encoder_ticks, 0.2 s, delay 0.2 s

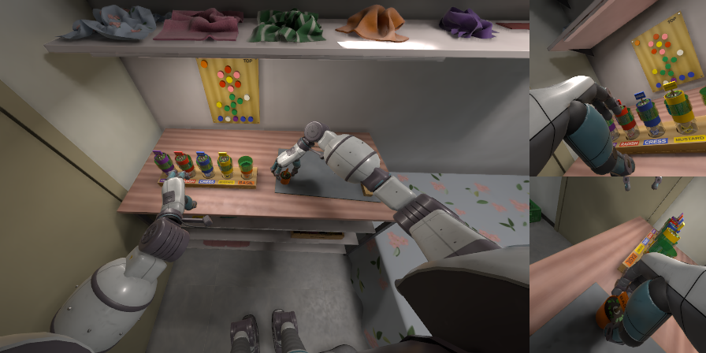R joints 44 38 -39 87 82 -79 -66, 633 -191 63, 0 0 -100, -4 100 0, 48, tips 22 23 153, 34 91 155, 9 91 155. L joints 1 41 -26 139 -27 -67 71, 514 217 193, 56 0 -83, -80 -26 -54, 80, tips 21 -8 153, 33 -107 154, 9 -108 155. Torso joints 553. Base. Head -8 53. Camera 122 -11 745, 60 -9 -80, -15 -99 0
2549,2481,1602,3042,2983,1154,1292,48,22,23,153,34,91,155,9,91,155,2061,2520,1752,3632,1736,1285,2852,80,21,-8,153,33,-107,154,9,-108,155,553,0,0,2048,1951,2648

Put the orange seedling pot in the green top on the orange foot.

2549,2484,1605,3053,2980,1155,1311,31,22,34,151,33,85,154,9,86,153,2060,2520,1752,3632,1736,1285,2852,80,21,-8,153,33,-107,154,9,-108,155,553,0,0,2048,1952,2648
